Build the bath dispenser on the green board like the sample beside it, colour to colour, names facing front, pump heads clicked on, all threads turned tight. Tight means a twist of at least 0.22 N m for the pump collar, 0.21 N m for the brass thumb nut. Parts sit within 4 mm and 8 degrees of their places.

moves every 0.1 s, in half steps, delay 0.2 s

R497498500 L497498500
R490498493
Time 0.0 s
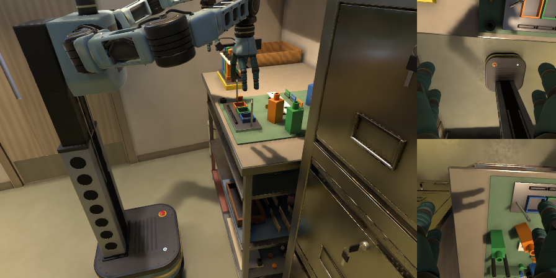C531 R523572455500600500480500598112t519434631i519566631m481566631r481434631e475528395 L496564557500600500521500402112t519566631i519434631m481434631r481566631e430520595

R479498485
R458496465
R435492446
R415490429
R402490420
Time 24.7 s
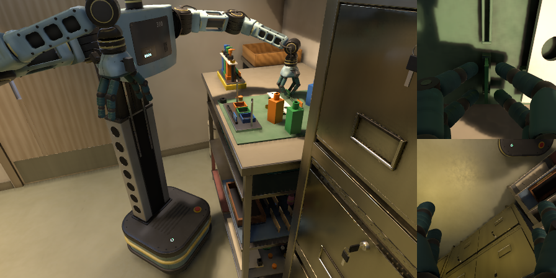C531 R441567406500600500553500585112t519434631i519566631m481566631r481434631e368536397 L592628565500600500401500485018t518517631i519483631m481483631r481517631e525545589

hold
Lt500495500i500505500
Lt500495500i500505500m500505500r500496500
Lt500495500i500505500m500505500r500496500
Lt500495500i500505500m500505500r500496500
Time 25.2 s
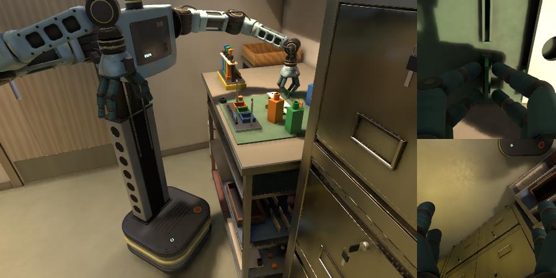C531 R441567406500600500553500585112t519434631i519566631m481566631r481434631e368536397 L592628565500600500401500485010t518513631i519487631m481487631r481514631e525545589

L497498500t500495500i500505500m500505500r500496500
Lt500499500i500501500m500505500r500496501
Lm500500499r500496501
Lt500493497i500510496m500509496r500493497
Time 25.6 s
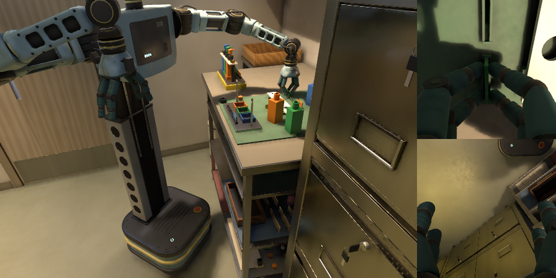C531 R441567406500600500553500585112t519434631i519566631m481566631r481434631e368536397 L592628565500600500401500485001t518508632i519491632m481491632r481510631e525545589

Lt500481490i500527485m500526485r500477486
Lt500472482i500539470m500539471r500464472
L497494500t500471480i500541465m500541466r500462468
L497490500
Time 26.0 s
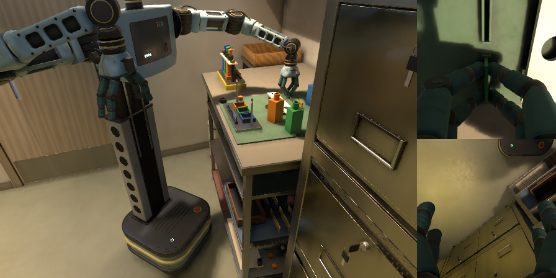C531 R441567406500600500553500585112t519434631i519566631m481566631r481434631e368536397 L592628565500600500401500485000t518507631i519492631m481493631r481507631e525545589

L497474500
L496456499i500540466
L486440492501500499500
L467434479501500496500
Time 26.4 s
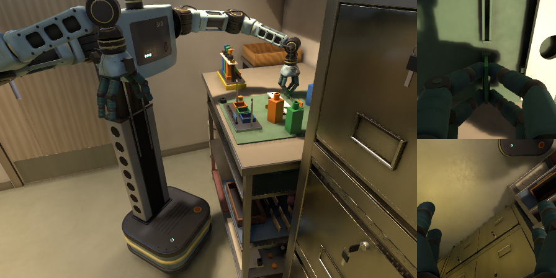C531 R441567406500600500553500585112t519434631i519566631m481566631r481434631e368536397 L592626565500600500401500485000t518506630i519493631m481494631r481507630e525545590

L439444460504500493500
L409462442506500491500
L384480424505500489500
L368492415507502487500
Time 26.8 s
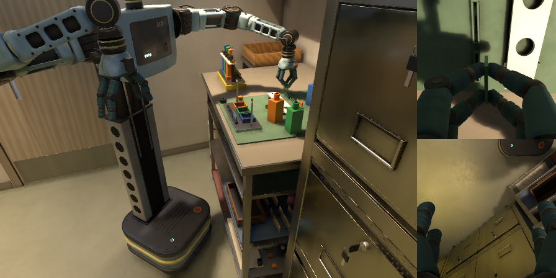C531 R441567406500600500553500585112t519434631i519566631m481566631r481434631e368536397 L587616561503600502401503485000t518506630i519493631m481494631r481507630e522541596

L361498408507502487500
L358502408508502486500
L357502406508500486500
L357502409508500486500e525502471
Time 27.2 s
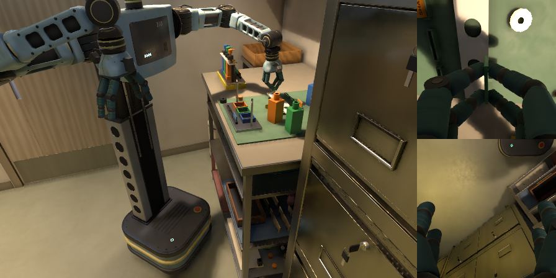C531 R440567406500600500553500585112t519434631i519566631m481566631r481434631e368535397 L566614547511599506402512487000t518506630i519493631m481494631r481507630e516540603

L358502408507500487500
L358502408507502487500
L358504408507502487500
L361504410507502487500
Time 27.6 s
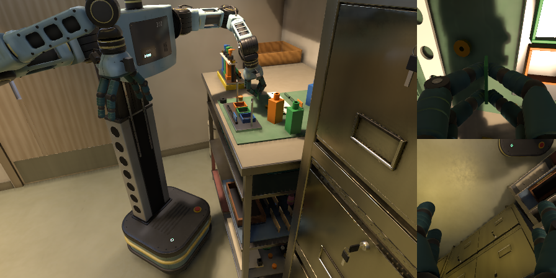C531 R440567406500600500553500585112t519434631i519566631m481566631r481434631e368536397 L544615532520597511403521487000t518506630i519493631m481494631r481507630e519541599

L374508420507500487500
L394516434505500489500
L423522453e525526399
L454524472501500496500
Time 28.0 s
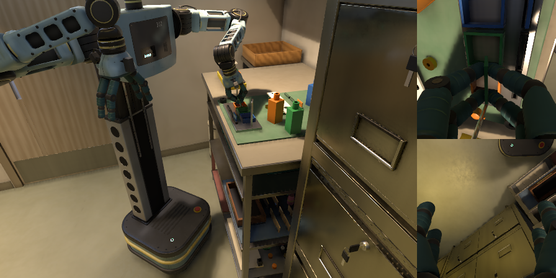C531 R440567405500600500553500585112t519434631i519566631m481566631r481434631e368536397 L522616517528595515405530489000t518506630i519493631m481494631r481507630e529544582

L477520489
L491512497
hold
hold
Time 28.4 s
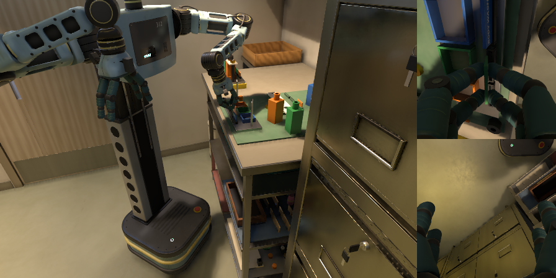C531 R440567405500600500553500585112t519434631i519566631m481566631r481434631e368536397 L515619512531594517406533490000t518506630i519493631m481494631r481507630e532548569

hold
Lt500473482r500462468
hold
hold
L500500506
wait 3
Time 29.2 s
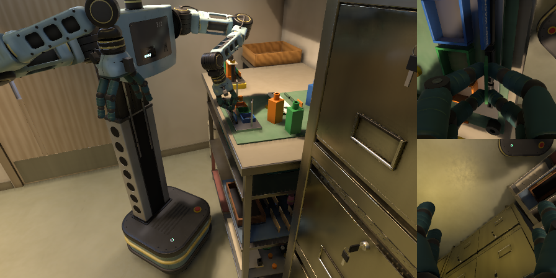C531 R440567405500600500553500585112t519434631i519566631m481566631r481434631e368536397 L515620512531594516406533490000t518506630i519493631m481494631r481507630e532548569

hold
L499500501
L499502501501502499500
L499506501
L499510501503502500500
L499510501
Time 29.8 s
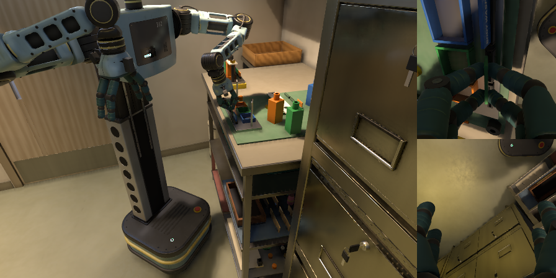C531 R440567405500600500553500585112t519434631i519566631m481566631r481434631e368536397 L515620512531594517406533490000t518506630i519493631m481494631r481507630e532548569

L499510501
L499506501500500503500
L499504501497500509500
L501502501496498518500
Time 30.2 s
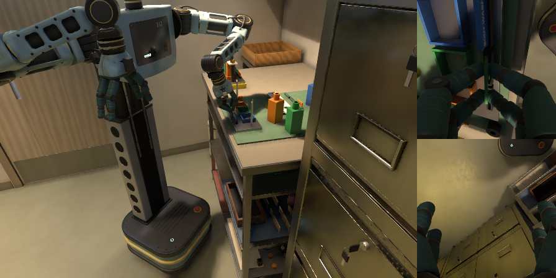C531 R440567405500600500553500585112t519434631i519566631m481566631r481434631e368536397 L515622512531593518406533491000t518506630i519493631m481494631r481507630e532549568

L507500501495496531500
L511500500494494541500r500462467
L514500500492494543500
L511500500488496536500
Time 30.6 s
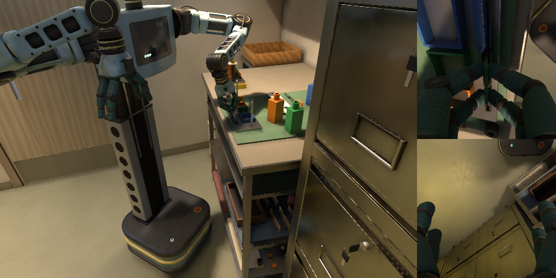C531 R441567406500600500553500585112t519434631i519566631m481566631r481434631e368536397 L515622512520597516403522489000t518506630i519493631m481494631r481507630e532549571

L509502503485498524500
L504504504480500512500
L502508507480500503500
L499510507483500497500
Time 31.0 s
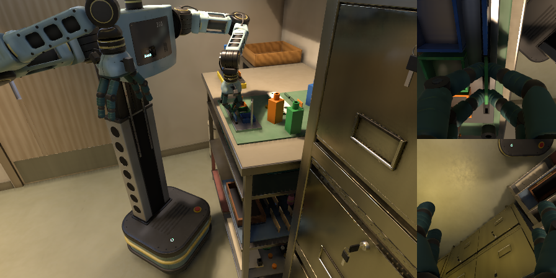C531 R440567406500600500553500585112t519434631i519566631m481566631r481434631e368536397 L517623512500600509401501487000t518506630i519493631m481494631r481507630e529547580

L499512504
L497510503
L499506501
hold
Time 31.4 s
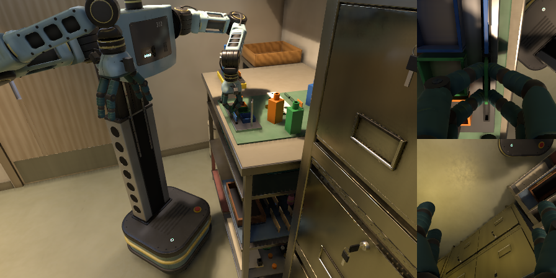C531 R440567406500600500553500585112t519434631i519566631m481566631r481434631e368536397 L517624513501600502401501487000t518506630i519493631m481494631r481507630e527548584

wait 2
Lt500486493i500524486m500523486r500478486
Lt499500500i500501500m500499500r500499500
Lt500502500i500498500m500498500r500502500
L499498501t500504500i500496500m500496500r500504500
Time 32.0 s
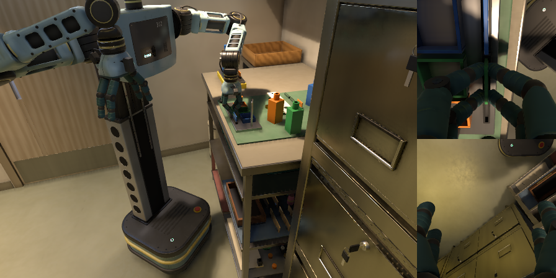C531 R440567406500600500553500585112t519434631i519566631m481566631r481434631e368536397 L517625513501600501401501486000t518506631i519493631m481493631r481507630e527548585

L499488501t500510499i500490499m500490499r500510499
L503476503500498500500t500525499i500476498m500476499r500525499
L517456505500490497500t500527500i500473499m500473500r500527500
L538444512501478496500i500479500m500479500
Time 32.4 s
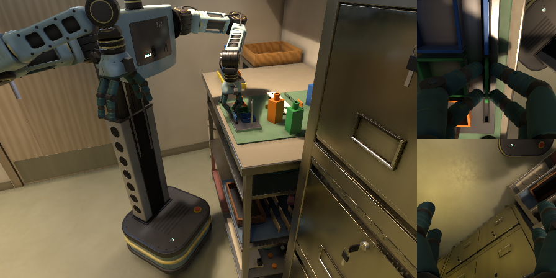C531 R440567406500600500553500585112t519434631i519566631m481566631r481434631e368536397 L517623513501600501401501486019t518518631i519483631m481483631r481517630e527547585

L575440520503456489500t500509500i500489500r500511500
L609444525504438484500
L638450530502422480500
L653456534501414476500
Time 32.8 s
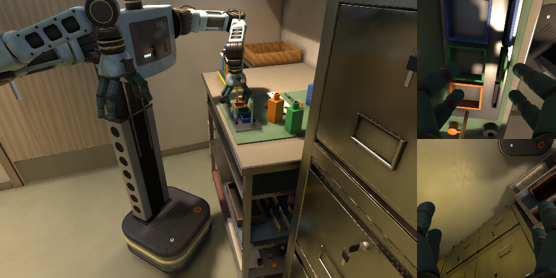C531 R440567406500600500553500585112t519434631i519566631m481566631r481434631e368536397 L525615515504600502404505472058t518537631i519463631m481463631r481537631e526545587

L662460537500410472500
L663460538497408469500e506484491
L663462538494408469500
L663460538491408466500
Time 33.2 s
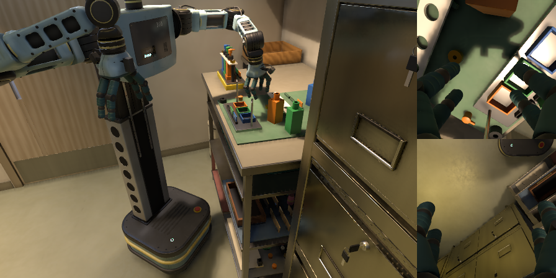C531 R441567406500600500553500585112t519434631i519566631m481566631r481434631e368536397 L550608520514599507430516431059t518537631i519463631m481462631r481537631e525542590

L665462537490410465500
L665460537485410463500
L666460538484412462500
L662462537480414461500
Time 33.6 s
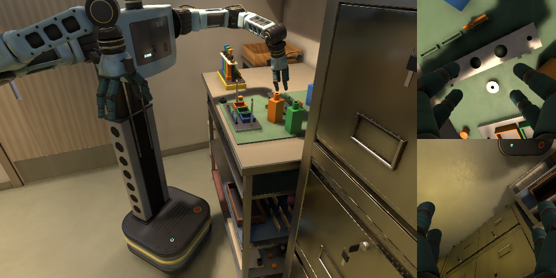C531 R440567406500600500553500585112t519434631i519566631m481566631r481434631e368536397 L577602526526596514477520405059t518537631i519463631m481462631r481538631e527540587

L648470534481422462500
L628478529482432466500
L592488522487452473500
L558496515491470480500
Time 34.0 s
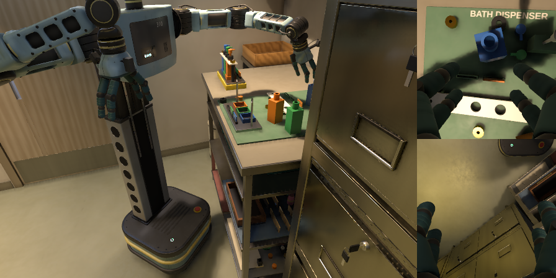C531 R441567406500600500553500585112t519434631i519566631m481566631r481434631e368536397 L604596532536591519527509404059t518537631i519463631m481462631r481538631e530540579

L528500508496486487500
hold
L503500503500498497500
hold
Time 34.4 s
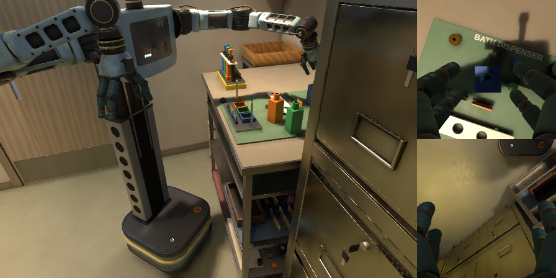C531 R441567406500600500553500585112t519434631i519566631m481566631r481434631e368536397 L614595534542589521544500410059t518537631i519463631m481462631r481538631e532540572

hold
hold
L499510499
L497524497
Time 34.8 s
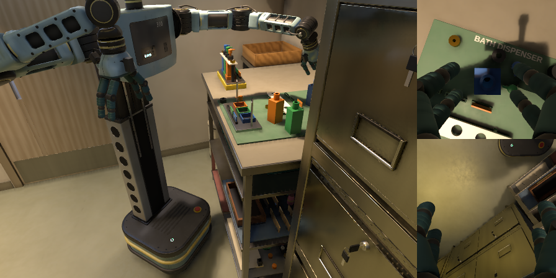C531 R441567406500600500553500585112t519434631i519566631m481566631r481434631e368536397 L614595535542588521545500411059t518537631i519463631m481462631r481538631e532541572

L496546499
L496564499
L497578500
L499578501
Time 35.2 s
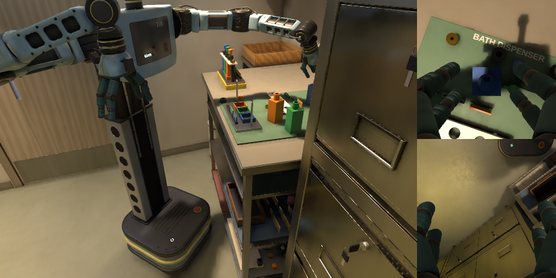C531 R440567406500600500553500585112t519434631i519566631m481566631r481434631e368536397 L614600534542588521545500411059t518537631i519463631m481462631r481538631e532542571

L499566501
L499548501
L496528501
hold
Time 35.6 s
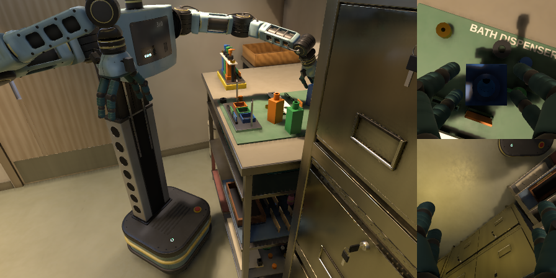C531 R441567406500600500553500585112t519434631i519566631m481566631r481434631e368536397 L614612534542588521545500411059t518537631i519463631m481462631r481538631e532547569

hold
L499500501
hold
hold
hold
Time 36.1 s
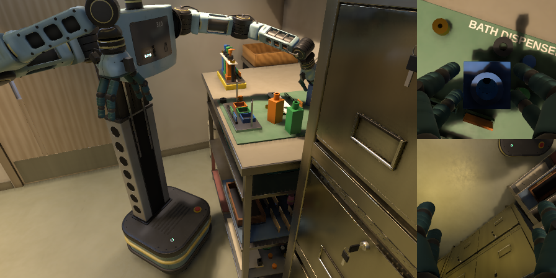C531 R440567406500600500553500585112t519434631i519566631m481566631r481434631e368536397 L614615534542588521545500411059t518537631i519463631m481462631r481538631e532548568

hold
hold
L496498501
hold
L497498500
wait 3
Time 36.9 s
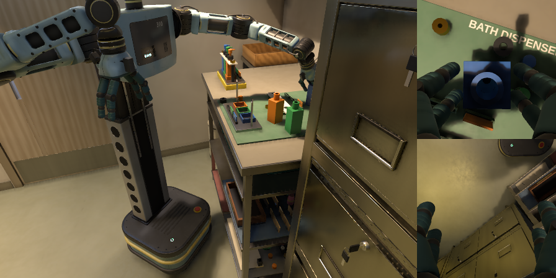C531 R440567406500600500553500585112t519434631i519566631m481566631r481434631e368536397 L614615534542588521545500411059t518537631i519463631m481462631r481538631e532548569

Lt500495500i500505500m500505500r500495500
hold
Lt500495500i500505500m500505500
Lt500495500i500505500m500505500r500495500
Lt500495500i500505500m500505500r500495500
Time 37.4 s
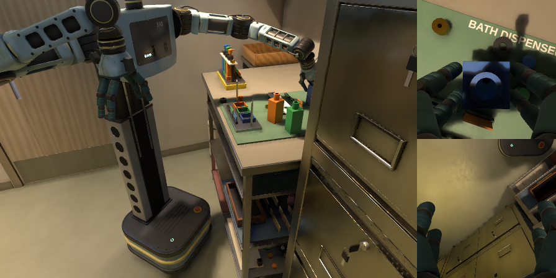C531 R441567406500600500553500585112t519434631i519566631m481566631r481434631e368536397 L614615534542588521545500411051t518534631i519466631m481466631r481534631e532548568

Lt500495500i500505500m500505500
Lt500495500i500505500m500505500r500495500
Lt501500500i500501500m500501500r500500501
Lt500492498i500514497m500514497r500487497
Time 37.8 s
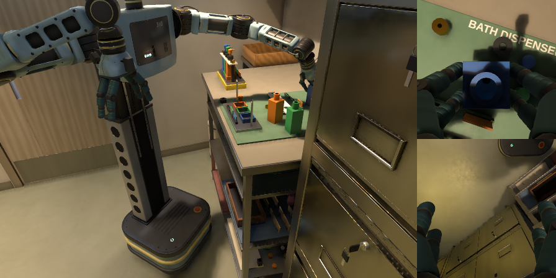C531 R440567406500600500553500585112t519434631i519566631m481566631r481434631e368536397 L614615534542588521545500411043t518529631i519470631m481470631r481530631e532548568

Lt500483495i500527491m500527491r500473491
Lt500476492i500536485m500536485r500464485
L496492501
L493482499499504501500
L479458493500514506500
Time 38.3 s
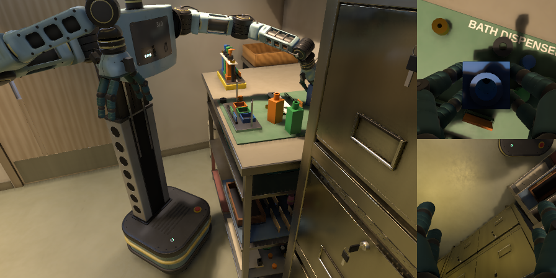C531 R441567406500600500553500585112t519434631i519566631m481566631r481434631e368536397 L614615534542588521545500411040t518528630i519472631m481472631r481528631e532548568

L460436487502528513500e498468534
L430414474503548520500e490454557
L405402463502566527500
L380402454502580530500
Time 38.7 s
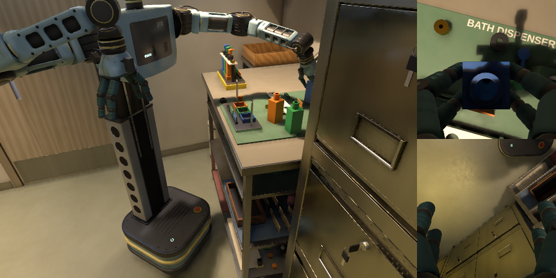C531 R441567406500600500553500585112t519434631i519566631m481566631r481434631e368536397 L610608532540590518536502407039t519527630i519472631m481472631r481528631e532546572

L366410448499588530500
L356426444498592525500
L349440440495596523500
L345452439493596519500
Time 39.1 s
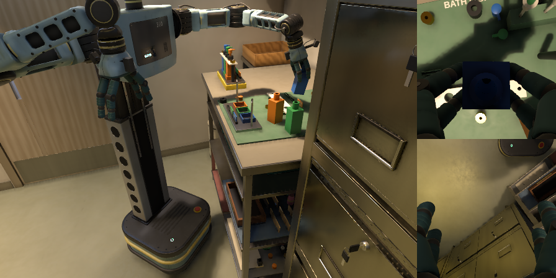C531 R440567406500600500553500585112t519434631i519566631m481566631r481434631e368536397 L588592523530595500486505401039t519527630i519472631m481472631r481528631e528538585

L343460438489596514500
L345478439485596510500
L349502440483596506500
L358536443479596502500
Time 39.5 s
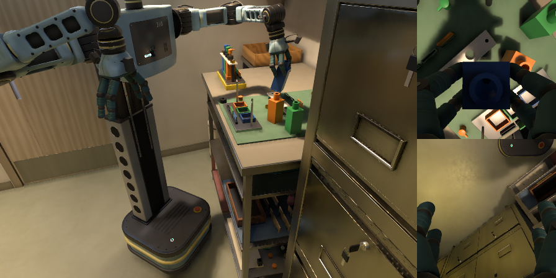C531 R441567406500600500553500585112t519434631i519566631m481566631r481434631e368536397 L566585513519597485442499419039t519527630i519472631m481472631r481528631e525537591

L368566447477592498500
L386584457479582496500
L407588466480566495500
L437572478486544497500
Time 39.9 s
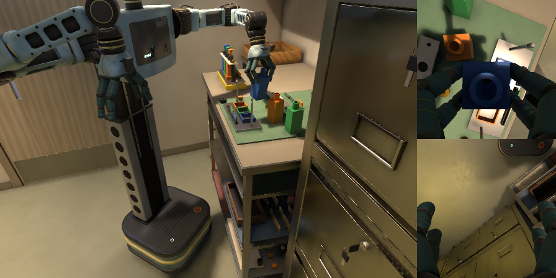C531 R440567406500600500553500585112t519434631i519566631m481566631r481434631e368536397 L541593503505594466407493465039t519527630i519472631m481472631r481528631e521540596

L463552489490526499500
L482528496e500502500
hold
hold
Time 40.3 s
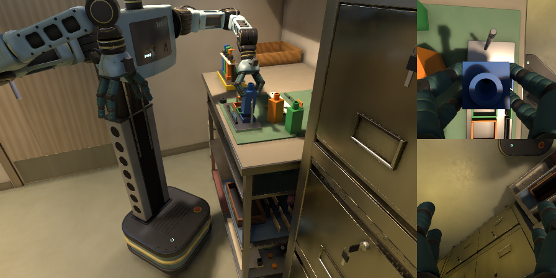C531 R441567406500600500553500585112t519434631i519566631m481566631r481434631e368536397 L534603499499592460401493485039t519527630i519472631m481472631r481528631e521543596

L499500501
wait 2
L499502501
L500504500500500497500
L500510500
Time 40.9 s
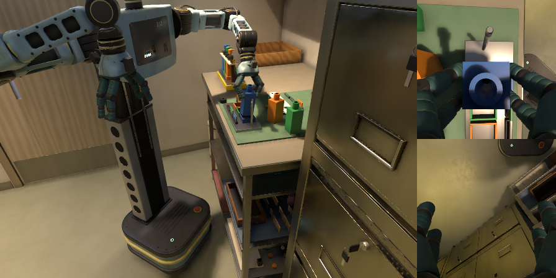C531 R440567406500600500553500585112t519434631i519566631m481566631r481434631e368535397 L533604499499591459401492486039t519527630i519472631m481472631r481528631e521542596

L500512500
L500514500
L501510499
L506506497
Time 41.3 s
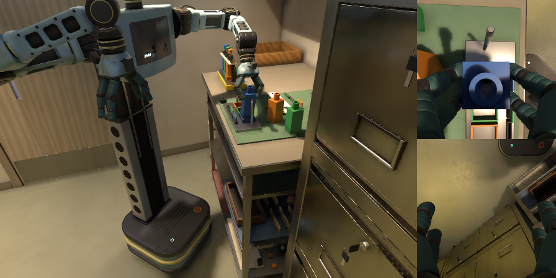C531 R440567406500600500553500585112t519434631i519566631m481566631r481434631e368535397 L533605499500591460401493486039t519527630i519472631m481472631r481528631e521543596

L506504497499500499500
L500504500496500496500
L496506504496500493500
L493508507493500490500
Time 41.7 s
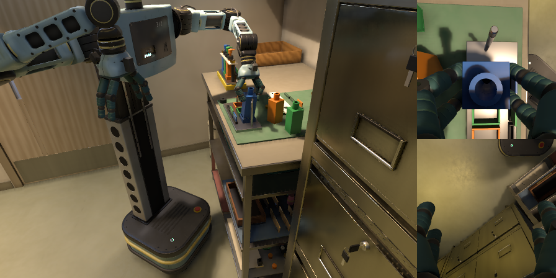C531 R441567406500600500553500585112t519434631i519566631m481566631r481434631e368535397 L534607498500591459401494486039t519527630i519472631m481472631r481528631e521544595

L490510507493500490500
L490510507493500490500
L490510507494500492500
L493510504496500493500
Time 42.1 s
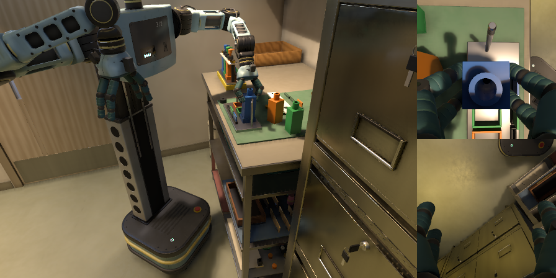C531 R440567406500600500553500585112t519434631i519566631m481566631r481434631e368535397 L533608499504590456401497486039t519527630i519472631m481472631r481528631e520544597

L496512504
L497514503
L497514503
hold
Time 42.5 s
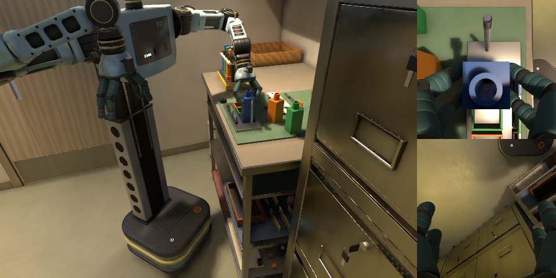C531 R441567406500600500553500585112t519434631i519566631m481566631r481434631e368535397 L533610500507589454401501486039t519527630i519472631m481472631r481528631e519544599

hold
hold
Lt500479494i501533487m501533487r501467487
Lt500490498i500517496m500517496r500483496
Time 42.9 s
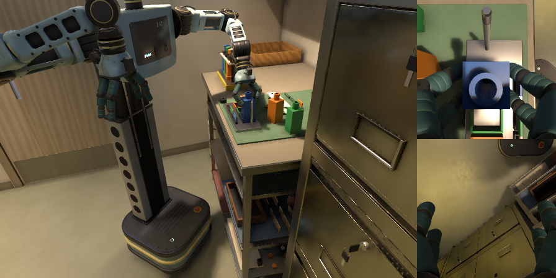C531 R440567406500600500553500585112t519434631i519566631m481566631r481434631e368535397 L532612500508588454401501486040t519528630i519471631m481472631r481528631e519545599

Lt500501500i500499500m500499500r500501500
Lt500502500i500498500m500498500r500502500
L499498501t500504500i500496500m500496500r500504500
L499488501t500507500i500494500m500494500r500506500
L499474501t500507500i500494500m500493500r500506500
L499450501t500504500i500496500m500496500
L501430501
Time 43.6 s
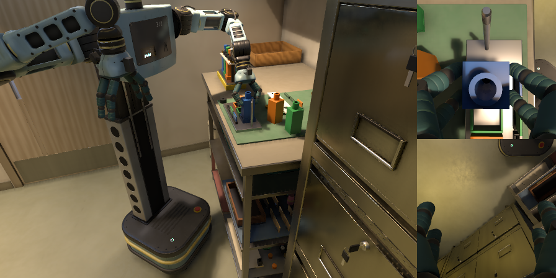C531 R441567406500600500553500585112t519434631i519566631m481566631r481434631e368535397 L532611500508588454401501486050t519533630i519467631m481467631r481533631e519544599

L511414505501500501500t500500501r500501500
L529410514504500501500
L557422527511500503500
L587442540517500503500
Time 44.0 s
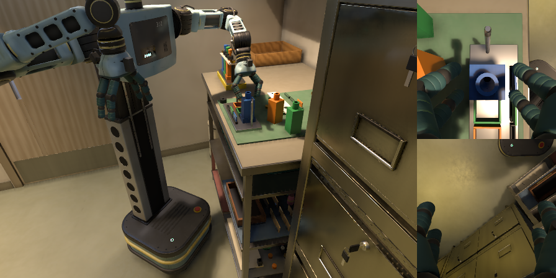C531 R440567406500600500553500585112t519434631i519566631m481566631r481434631e368535397 L533602500508589454401501486056t519536631i519464631m481464631r481536631e518542600

L611474549524500504500
L625504554527500504500
L630536559528500505500e530500460
L631558560527500504500
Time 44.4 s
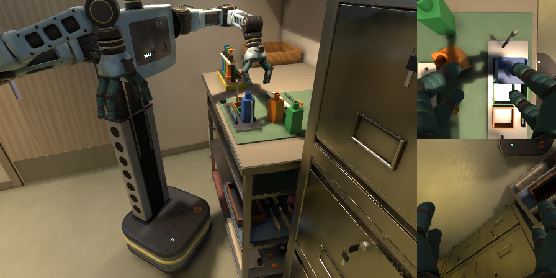C531 R440567406500600500553500585112t519434631i519566631m481566631r481434631e368535397 L545591506506592461401501486056t519536631i519464631m481464631r481536631e519539600

L631572560528500502500
L631578560530500501500
L630582559530500501500
L627582559530498501500
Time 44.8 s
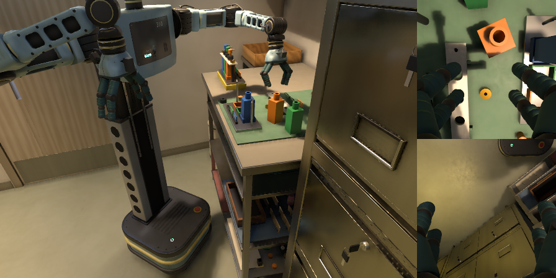C531 R441567406500600500553500585112t519434631i519566631m481566631r481434631e368536397 L567599515502597476401499486056t519536631i519464631m481464631r481536631e524540593

L617578555527498501500
L601572548524498498500
L571558536518500498500
L544542523
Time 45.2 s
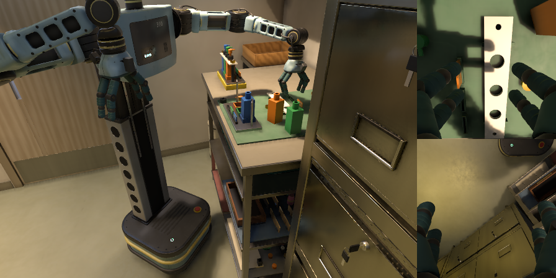C531 R441567406500600500553500585112t519434631i519566631m481566631r481434631e368536397 L588612525500600491401498486056t519536631i519464631m481464631r481536631e530544578

L520524514508500497500
hold
hold
hold
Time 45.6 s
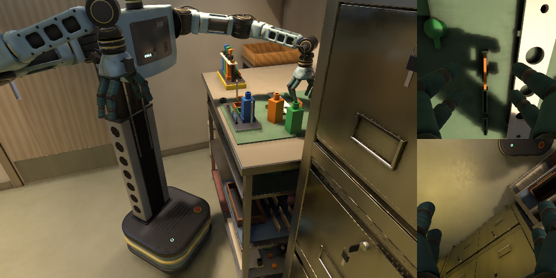C531 R441567406500600500553500585112t519434631i519566631m481566631r481434631e368536397 L598620530499600499401499486056t519536631i519464631m481464631r481536631e532548566

hold
Lt500494500i500506500m500506500r500494500
Lt500488500i500512500m500512500r500488500
Lt500488500i500512500m500512500r500488500
